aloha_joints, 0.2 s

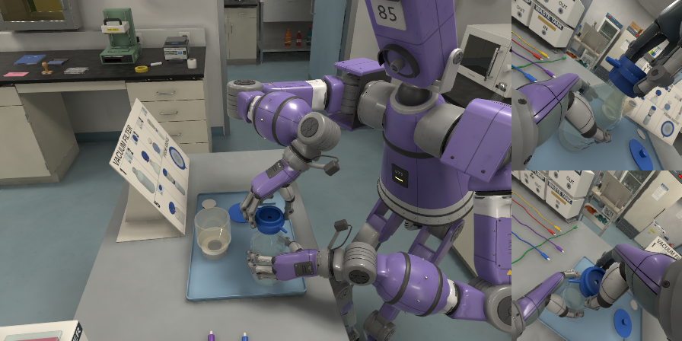R joints 117 27 -84 121 -120 109 -71, 463 -41 194, 0 1 -100, 93 -37 -1, 63, tips 15 9 124, 24 86 125, 6 87 125, -10 43 56. L joints 42 33 -41 117 39 -31 75, 465 -48 93, 0 -94 -34, -100 0 0, 77, tips 15 0 124, 21 -92 125, 4 -93 125, -13 -93 121. Torso joints 435. Base. Camera 819 422 712, -47 -69 -56, -82 57 0
[0.732, 0.568, -0.711, 2.045, 0.687, -0.541, 1.305, 0.81, 0.015, 0.000, 0.124, 0.021, -0.092, 0.125, 0.004, -0.093, 0.125, -0.013, -0.093, 0.121, 2.050, 0.468, -1.470, 2.114, -2.091, 1.896, -1.240, 0.65, 0.015, 0.009, 0.124, 0.024, 0.086, 0.125, 0.006, 0.087, 0.125, -0.010, 0.043, 0.056, 0.435, 0.000, 0.000, 0.000]

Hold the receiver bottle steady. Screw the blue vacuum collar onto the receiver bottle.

[0.734, 0.566, -0.707, 2.047, 0.686, -0.547, 1.307, 0.65, 0.015, -0.034, 0.122, 0.020, -0.073, 0.125, 0.004, -0.083, 0.125, -0.012, -0.089, 0.122, 2.216, 0.311, -1.649, 1.927, -1.823, 1.982, -0.748, 0.50, 0.017, 0.031, 0.122, 0.022, 0.073, 0.124, 0.006, 0.073, 0.123, -0.010, 0.042, 0.056, 0.434, 0.000, 0.000, 0.000]
